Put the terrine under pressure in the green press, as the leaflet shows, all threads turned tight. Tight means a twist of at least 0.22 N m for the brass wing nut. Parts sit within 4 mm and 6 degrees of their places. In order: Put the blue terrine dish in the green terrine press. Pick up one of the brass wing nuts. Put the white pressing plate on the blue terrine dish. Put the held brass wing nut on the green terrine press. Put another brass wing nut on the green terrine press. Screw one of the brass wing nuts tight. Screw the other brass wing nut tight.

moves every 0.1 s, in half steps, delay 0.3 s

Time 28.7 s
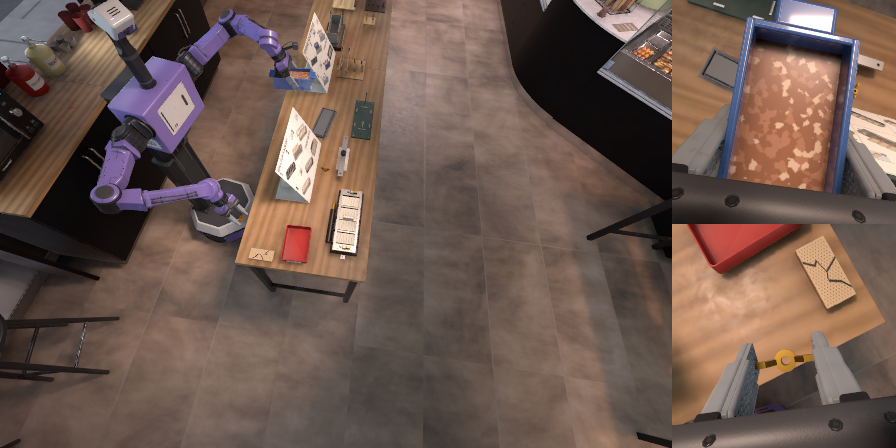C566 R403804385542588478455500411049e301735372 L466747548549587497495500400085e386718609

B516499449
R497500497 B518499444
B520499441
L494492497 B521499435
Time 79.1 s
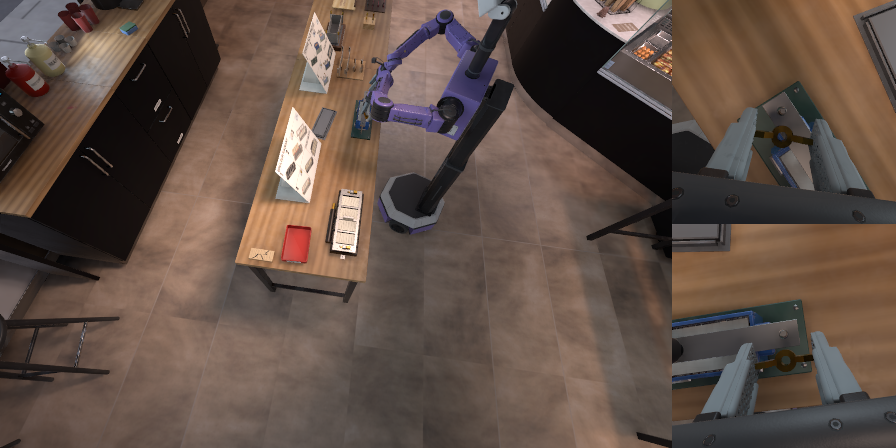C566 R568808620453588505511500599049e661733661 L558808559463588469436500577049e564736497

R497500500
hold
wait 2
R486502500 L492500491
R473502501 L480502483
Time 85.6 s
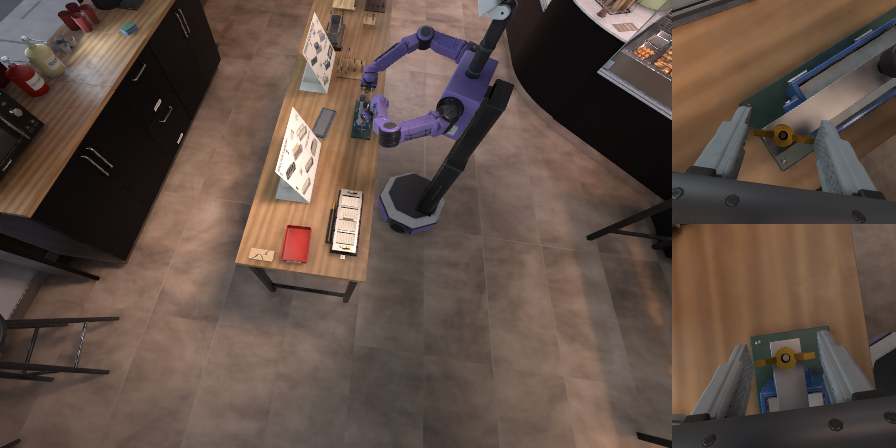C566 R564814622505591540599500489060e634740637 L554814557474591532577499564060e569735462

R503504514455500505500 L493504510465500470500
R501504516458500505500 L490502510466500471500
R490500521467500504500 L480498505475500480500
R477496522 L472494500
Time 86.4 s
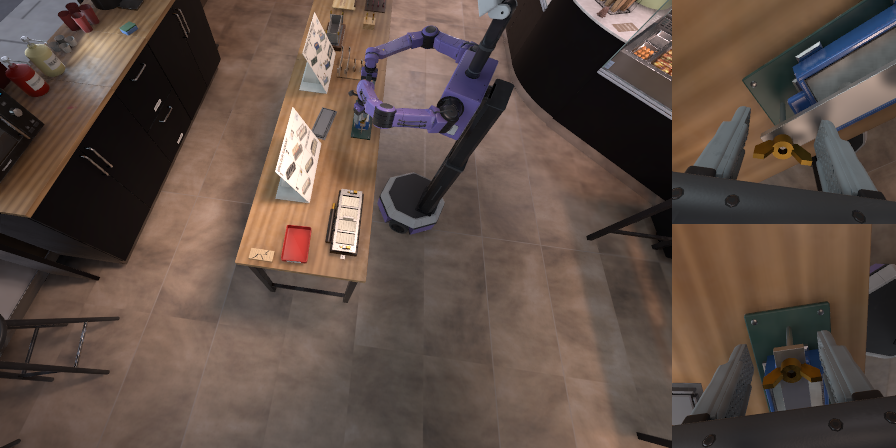C566 R563816627500600500599500489060e643746648 L551815560500600500577499564060e565731482

R496498445500488500500 L539498457500488500500
R494498439500486500500 L539498454500486500500
R484498443500486500500 L528500448500486500500
R471498453500486500500 L511500445500486500500
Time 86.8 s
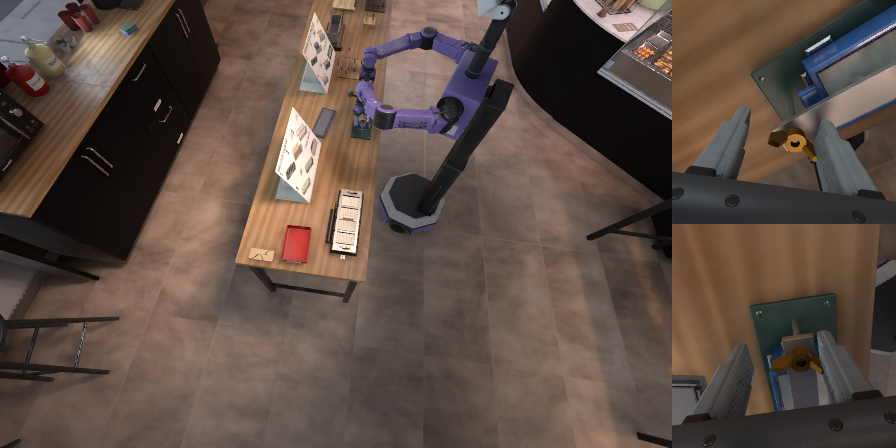C566 R561815623500600499600500491060e641746645 L551815556501600500576500565060e565730478

R458500471500486500500 L492502449500486500500
R452502485500486500500 L477502456499486499500
R453502504500486500500 L462502470499486499500
R460500519501486501500 L455502482499486499500
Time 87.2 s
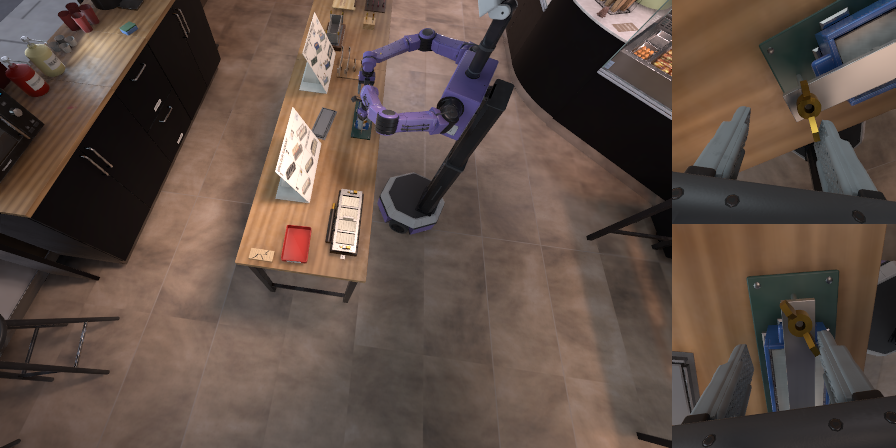C566 R559815614500600500600500499060e637746641 L556815548500600501571500571060e567730470

R470500535501486501500 L452500502500486500500
R481500546501486501500 L455500519500486500500
R489502552499486501500 L457500531500486500500
R495502555499486501500 L460500536500486500500
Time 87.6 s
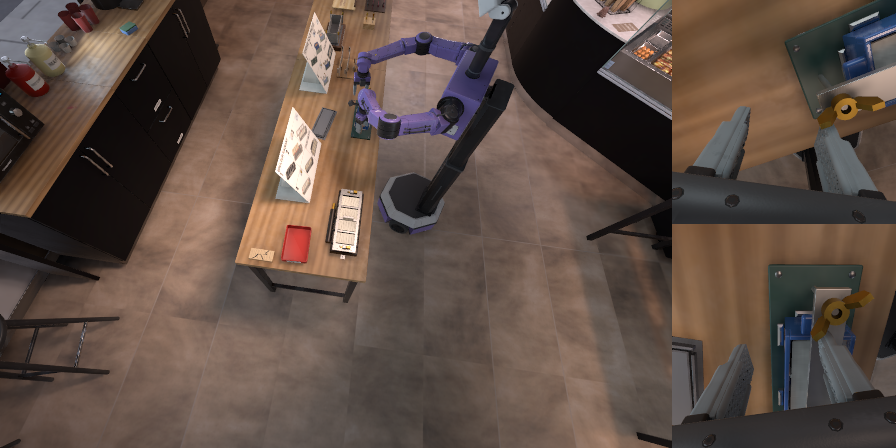C566 R551815613500600499600500506060e632746633 L552815542501600500565499576061e568730466

R508502551500486500500 L471500542500484500500
R521502541500486500500 L488500545500484500500
R538500527501486501500 L508500545501486501500
R548498515501486501500 L523498544500486503500
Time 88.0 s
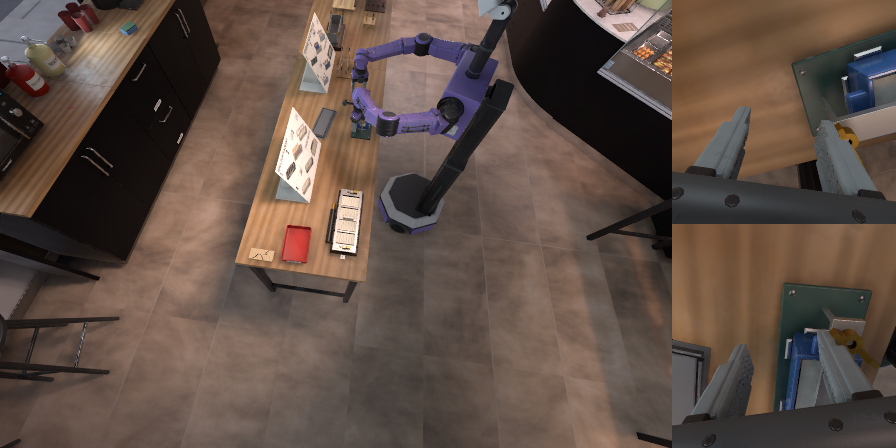C566 R549815621500600499599500514060e631746632 L545815546501600500559499581060e567731470

R551498498500486500500 L538498533500486503500
R548500481500486500500 L548498520500486500500
R540500464499486499500 L555500502500486500500
R532500449499486499500 L558500488501486499500
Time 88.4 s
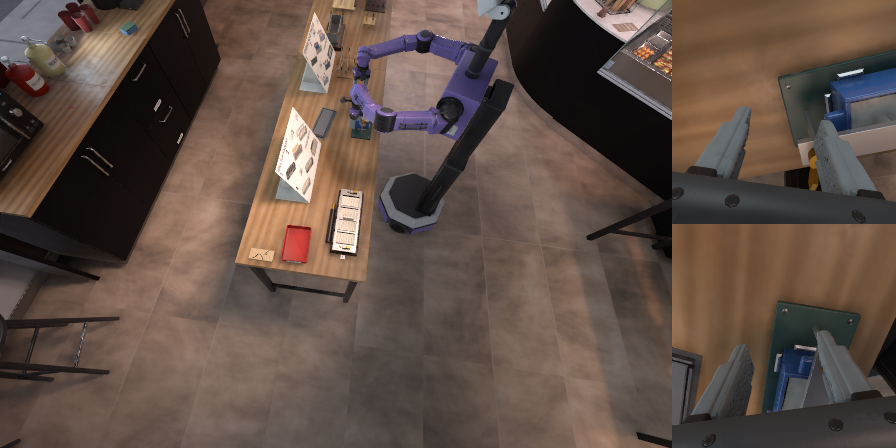C566 R553815626499600500598501522059e636746639 L544815552501600500552499585059e565731477

R525500442500484497500 L558500477501486499500
R519498439500486497500 L556500471501486499500
R506498441500486500500 L544498462500486500500
R491498448500486500500 L529500455500486500500
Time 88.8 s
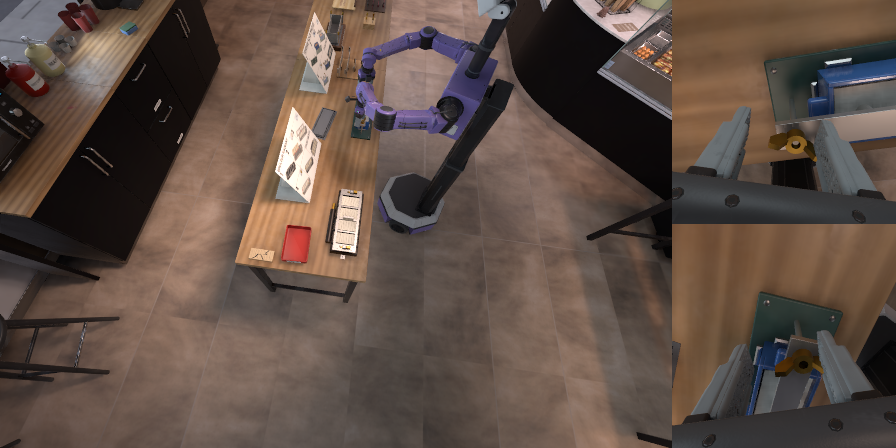C566 R560815621499600500595501530060e640745645 L553815554500600500544500590060e565731475

R472500457500486500500 L512500449499486499500
R461502468500486500500 L495502449499486499500
R454500484500486500500 L479502456499486499500
R453500501500486500500 L465502467500486500500
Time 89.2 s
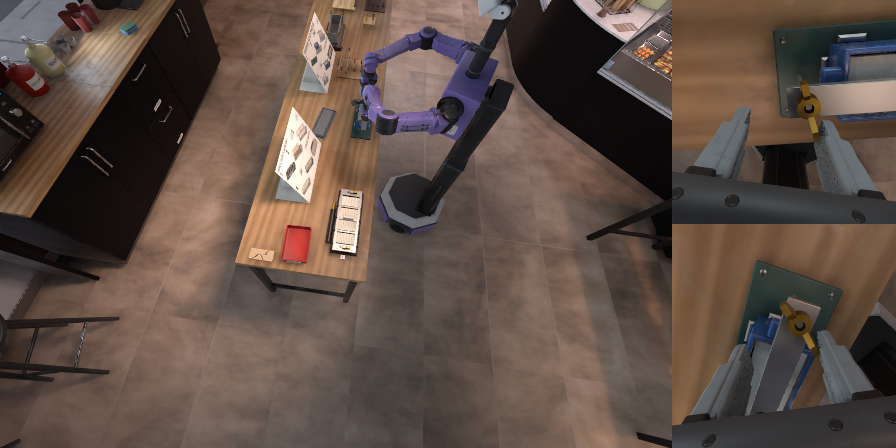C566 R561815613499600500593501537060e638745643 L559815549500600501538499593060e566731471

R460500519499486501500 L455500485500486500500
R466500534499486501500 L450500501500486500500
R473502544499486501500 L449500511500486500500
R475500549501486501500 L450500518500486500500
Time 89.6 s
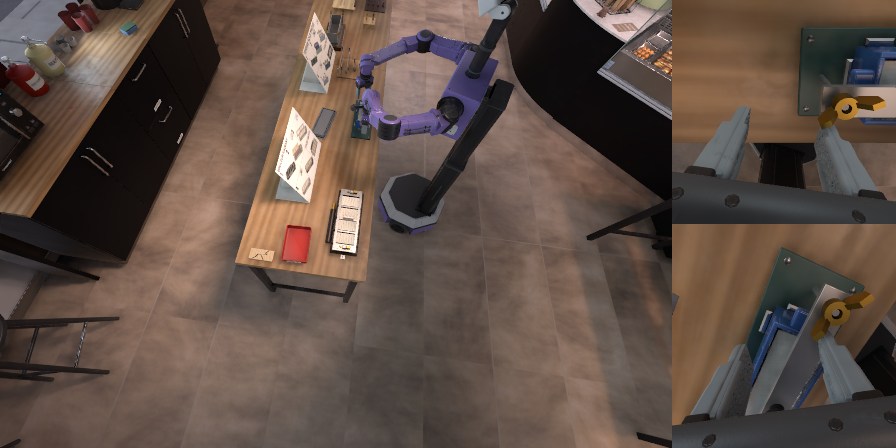C566 R555815609500600500590500544060e633745635 L557815542501600500531499595061e568731464

R488502548501486501500 L457500525499486501500
R501500544501486501500 L468500534500486500500
R509500533 L484500530
R508498520500494500500
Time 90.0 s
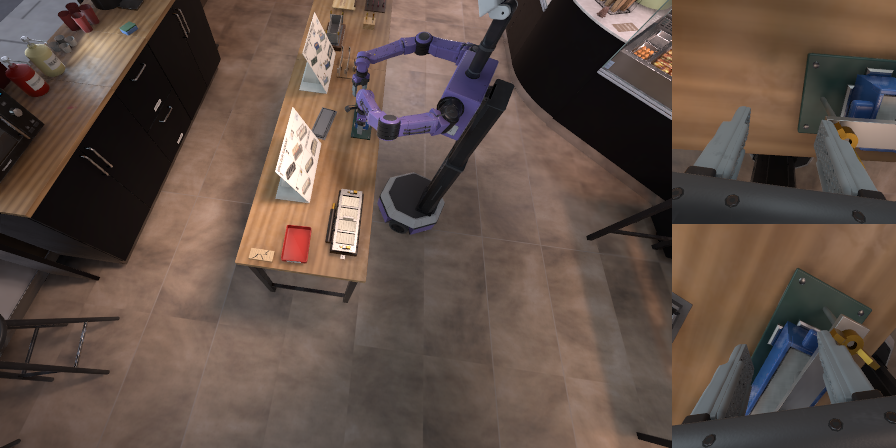C566 R550815615500600499586500551060e631745632 L550815542501600500523499597060e568731466

hold
R500500503
hold
hold
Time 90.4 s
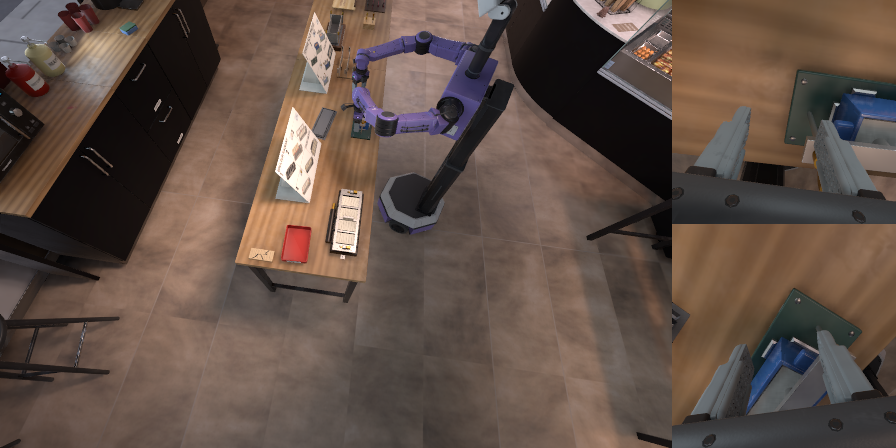C566 R550815621499600500583501556060e632745634 L546816547501600500517500598060e566732471

R517500509500496500500 L503498517500494503500
R534500515500492500500 L509498533500488503500e494506523
R547500510501488499500 L522496540500486503500e493510530
R554500498501486499500 L538498536499484501500e496506518
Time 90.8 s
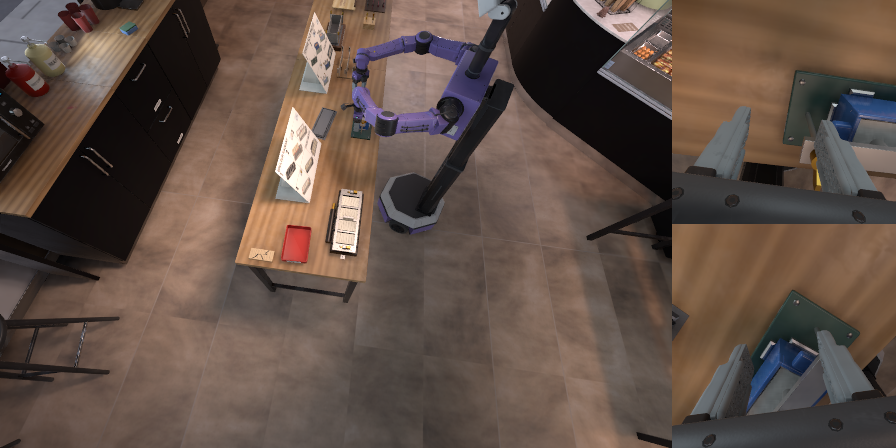C566 R550815621500600500583500556060e632745634 L546815547501600500517499598060e566732471

R551500484501486499500 L552498522500486500500
R547500468500486500500 L556500509500486500500
R543500458499486499500 L559500501500486500500
R539498451499486499500 L561500494500486500500
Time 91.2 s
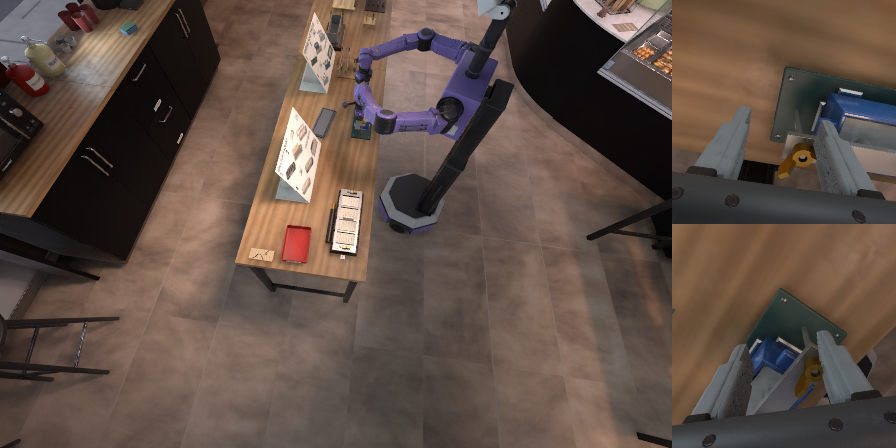C566 R557815622500600500579500561059e638744642 L549815552500600500510500600060e565732475

R528498448499486499500 L555500482500486500500
R512498446500486500500 L546500469501486499500
R492500449500486500500 L532500458501486499500
R477500453500486500500 L516502451501486499500
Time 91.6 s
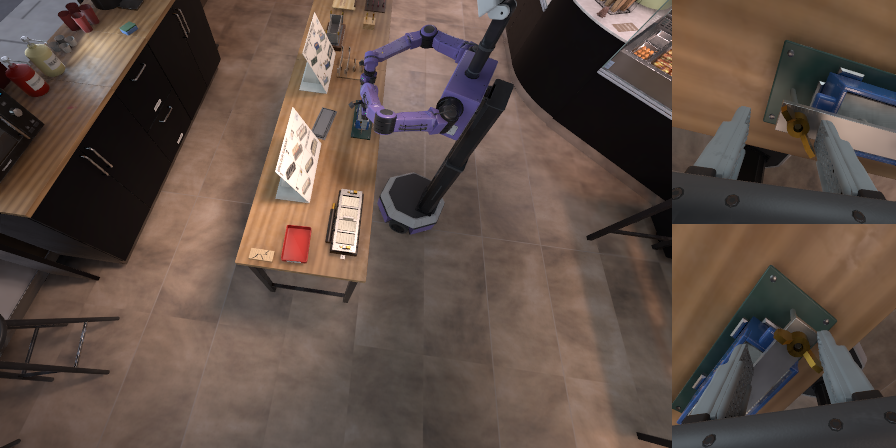C566 R563815616500600500574500568060e640743645 L558815553499600500502500600060e566732473

R464500468500486500500 L498500452500486500500
R456500484500486500500 L481500457499486499500
R453500504500486500500 L464500468499486499500
R455500519500486500500 L454500481499486499500
